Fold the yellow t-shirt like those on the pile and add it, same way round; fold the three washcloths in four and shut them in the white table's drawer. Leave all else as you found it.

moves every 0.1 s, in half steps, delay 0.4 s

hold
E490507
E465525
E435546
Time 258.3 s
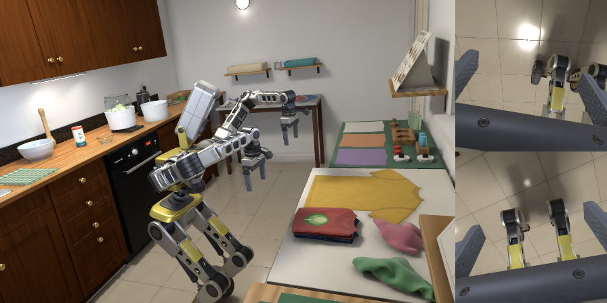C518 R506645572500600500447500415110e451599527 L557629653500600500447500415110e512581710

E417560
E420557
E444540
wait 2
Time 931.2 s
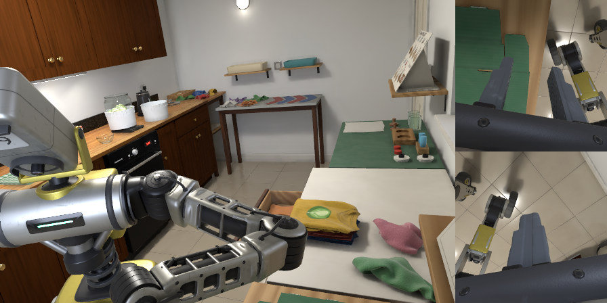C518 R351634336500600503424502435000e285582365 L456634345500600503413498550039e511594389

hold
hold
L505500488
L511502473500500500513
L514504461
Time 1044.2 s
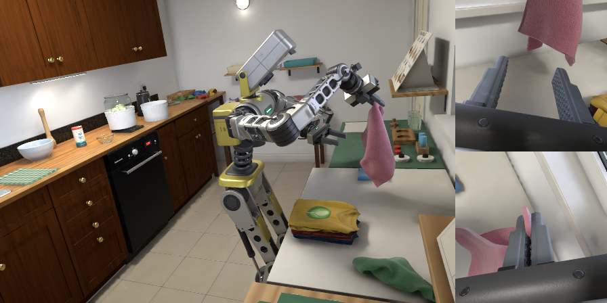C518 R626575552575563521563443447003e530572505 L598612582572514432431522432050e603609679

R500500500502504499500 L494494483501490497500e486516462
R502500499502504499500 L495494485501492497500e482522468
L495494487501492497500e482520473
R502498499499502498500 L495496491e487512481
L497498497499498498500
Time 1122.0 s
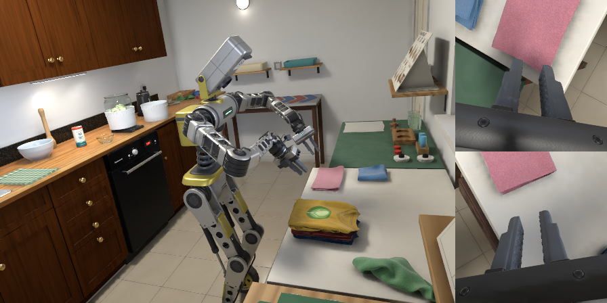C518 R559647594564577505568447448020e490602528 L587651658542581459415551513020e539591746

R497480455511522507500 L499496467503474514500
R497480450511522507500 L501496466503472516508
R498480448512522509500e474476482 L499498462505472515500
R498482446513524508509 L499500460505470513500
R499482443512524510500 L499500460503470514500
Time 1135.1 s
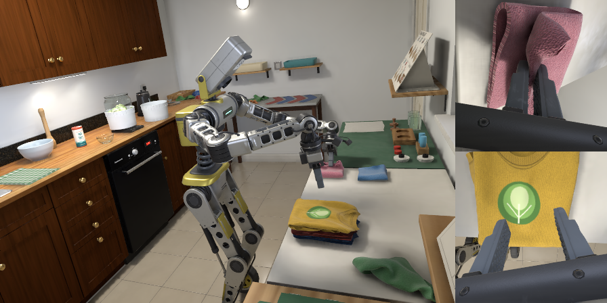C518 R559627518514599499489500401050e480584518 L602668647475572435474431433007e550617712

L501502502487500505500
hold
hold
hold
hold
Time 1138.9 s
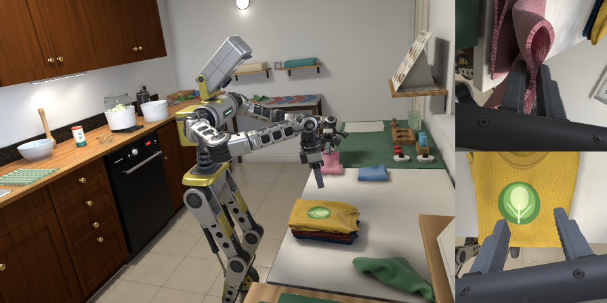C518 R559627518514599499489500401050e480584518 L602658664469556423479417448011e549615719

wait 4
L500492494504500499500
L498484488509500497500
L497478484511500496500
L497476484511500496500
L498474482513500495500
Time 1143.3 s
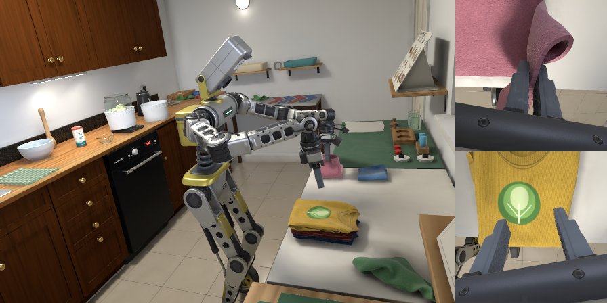C518 R559627518514599499489500401050e480584518 L595654635490597476464474410006e558608705

L509516524481500507500
L511518524479500507500
L509520526479500507500
L509520526479500507500
L509518524479500507500
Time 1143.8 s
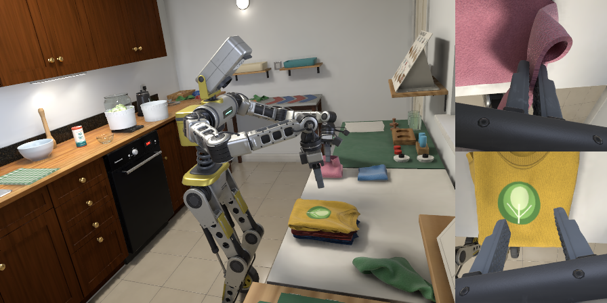C518 R559627518514599499489500401050e480584518 L597658641485592463466460415006e555611711

L508518523481500507500
L509518518483498506500
L508516516485498505500
L505512513487500505500
L502510512489500504500
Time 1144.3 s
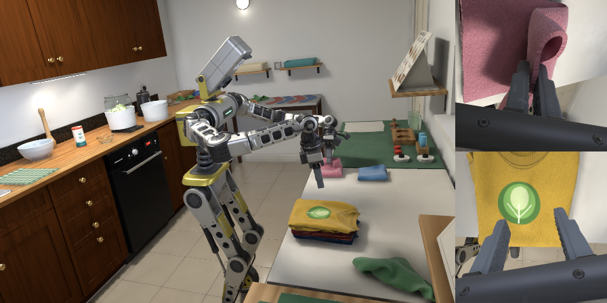C518 R559627518514599499489500401050e480584518 L600663647479583448469444423006e551614716

L503510509491500503500
L503508508492500503500
L501504504
hold
L500500500
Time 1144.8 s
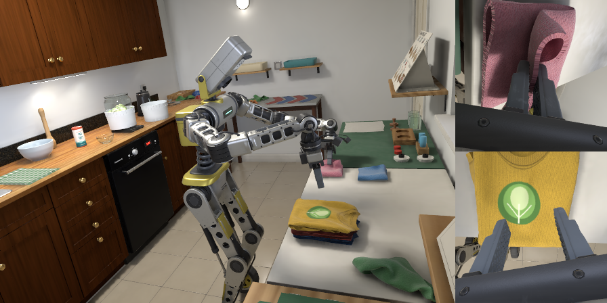C518 R559627518514599499489500401050e480584518 L602667652476574437473432431006e550617716

hold
L500498500500502500513
L499494496
L497492491500500500515
L496490489e502494506
L497490491500500500507
L498490494
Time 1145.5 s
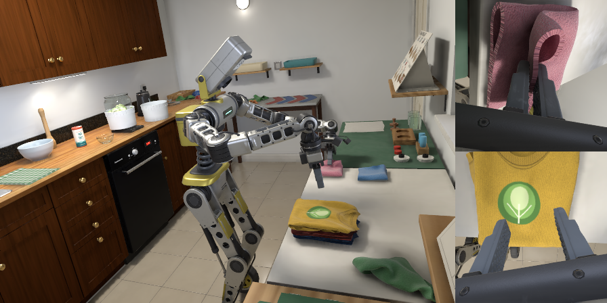C518 R559627518514599499489500401050e480584518 L602668652475572436473431433018e550617715

L500494500
L503498509
L507502519
L509504526
L511504526
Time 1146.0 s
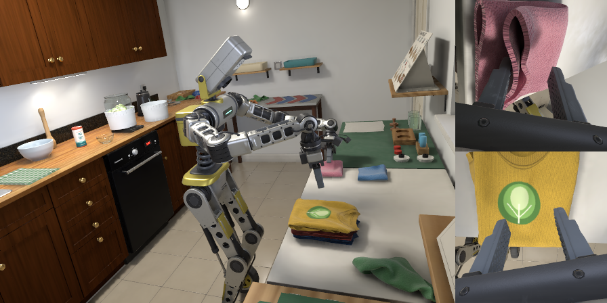C518 R559627518514599499489500401050e480584518 L601665650475572436473431433040e550616716

L508502516
hold
hold
L504500511
L507498521
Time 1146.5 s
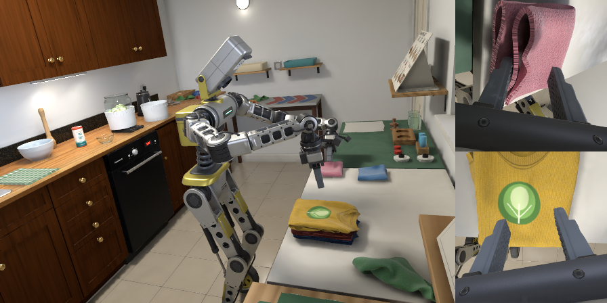C518 R559627518514599499489500401050e480584518 L603665655475572436473431433040e550615716

L509496524
L509494524
L509484524
L508476523
L505470515501498496500
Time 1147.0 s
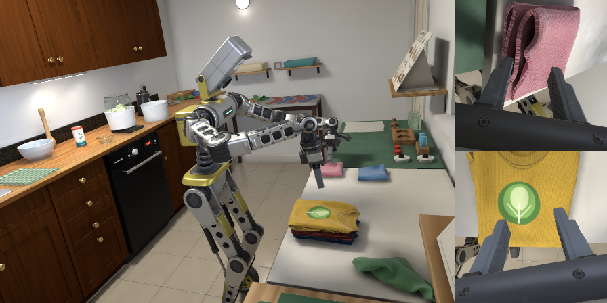C518 R559627518514599499489500401050e480584518 L604665658475572436473431433040e551615716

L503470508501498491500
L501470502504498486500
L500470500503496480500
L496468499504496475500
L493468498506496475500
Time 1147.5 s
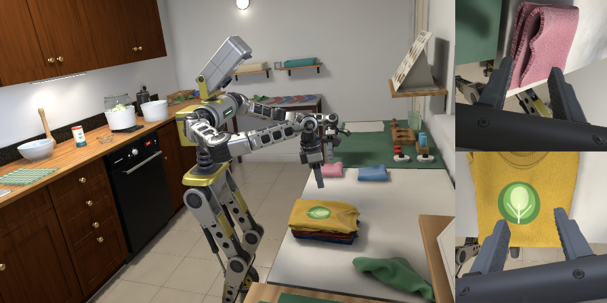C518 R559627518514599499489500401050e480584518 L606660664476573436472431433040e551612719

L494466496505496473500
L494466496505496473500e478478544
L492466496504496471500e475478543
L490464497504496469500e474480539
L490464495501498468500
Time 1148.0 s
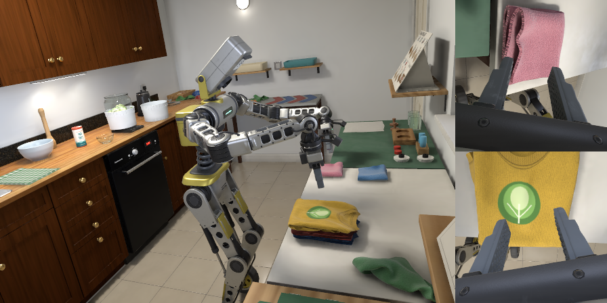C518 R559627518514599499489500401050e480584518 L606652664493578438462440429040e545610730

L491466493497500467500
L490468491495502468500
L488468490495504468500
L486468486493504469500
L486470484493504469500
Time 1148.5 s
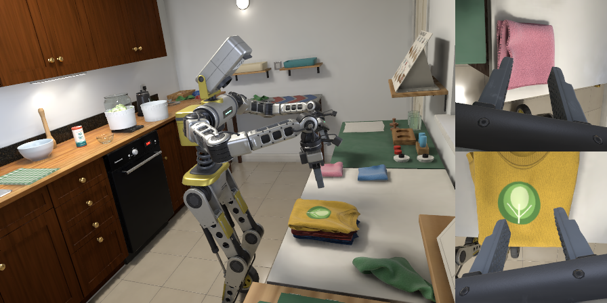C518 R559627518514599499489500401050e480584518 L603642663518579441449456426040e539605742

L485472482493506469500
L485472482494506470500
L487474481492504473500
L487478481493504475500
L485482482496504476500
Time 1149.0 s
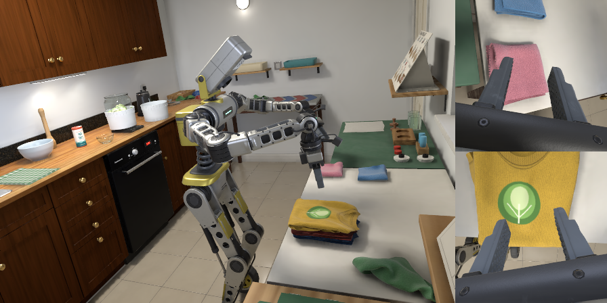C518 R559627518514599499489500401050e480584518 L600634659538566436436469430040e532600749

L485482482496504476500
L488482483494502479500
L488486485496502482500
L490488484497502484500
L490490484497502484500
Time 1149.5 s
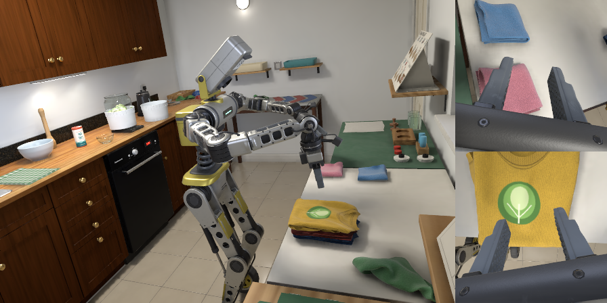C518 R559627518514599499489500401050e480584518 L596627654551551430427483434040e528598753

L491492486497502486500
L492490488497502486500
L492490490498502488500
L492494490497502491500
hold
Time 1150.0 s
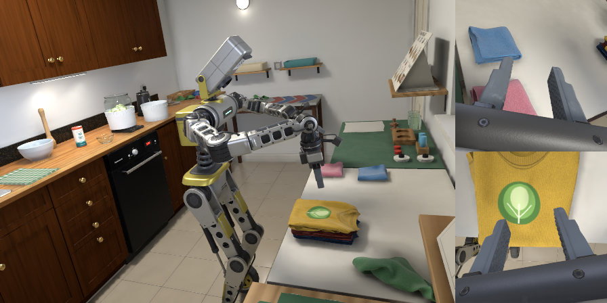C518 R559627518514599499489500401050e480584518 L593623650557539427423494436040e526601753

L499498498499500498500
hold
hold
B501500499
B508500494
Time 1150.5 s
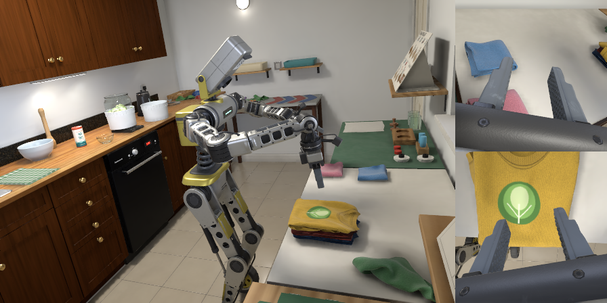C518 R559627518514599499489500401050e480584518 L591621647559531426422499438040e524605752

B521500485
B535499475
R503504497 L505504496 B547498466
B555498459
R498502496 B559498455
B560498455
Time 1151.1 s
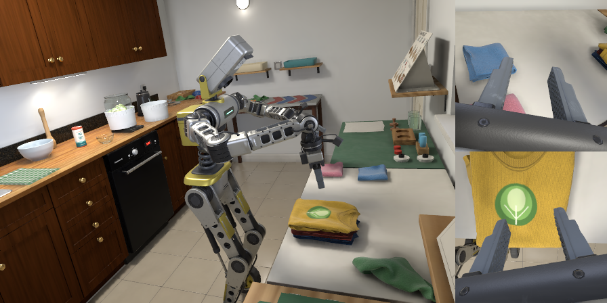C518 R559627515514599498487500401050e481584517 L594621644558531424421500439040e530605749

B556498458
B549498464
B538499472
R499498503 B525499481
R501496504 L498498504 B510500492
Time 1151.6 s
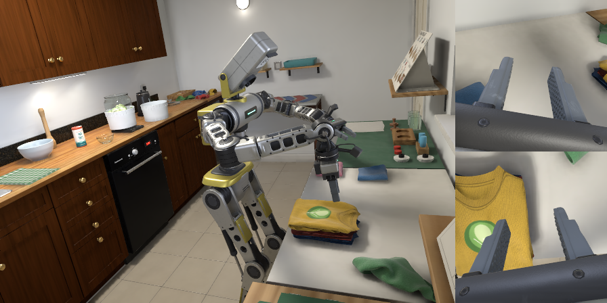C518 R566627488513599496472500404050e488584502 L620621610546531417412500452040e572606725

hold
hold
R500500500
hold
hold
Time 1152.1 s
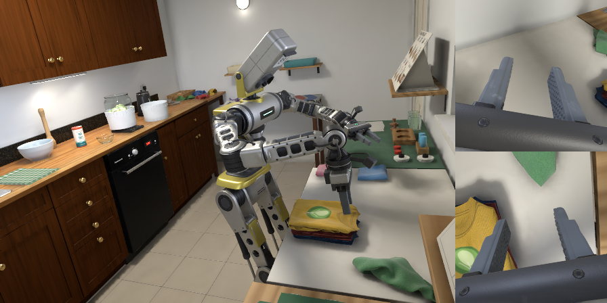C518 R568628472513599495463500407050e492584493 L633622588538531413408500460040e596606707

hold
hold
B500500501
B501500503
B501500506
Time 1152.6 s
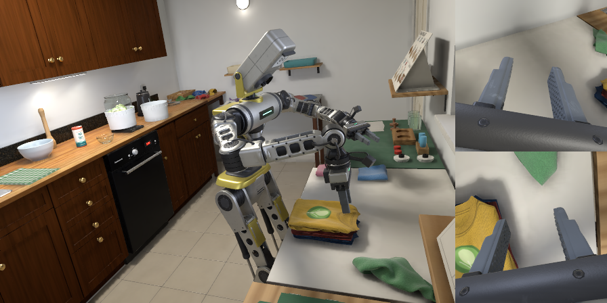C518 R568627472513599495463500407050e492584494 L632621589538531413408500460040e595605708

B502500508
B503500510
B504500511
B504500513
B504500515
B504500516
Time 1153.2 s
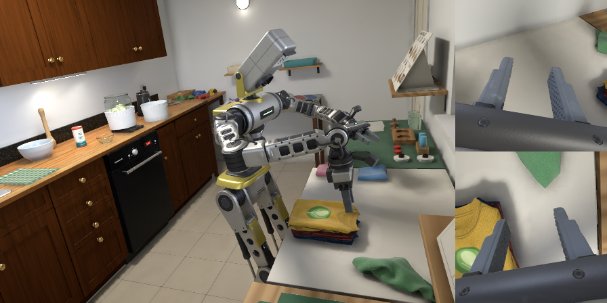C518 R570627473513599495465500406050e494584493 L633621591539531413409500459040e594605709

B505500516
B505500517
B505500517
B504500517
B504500516
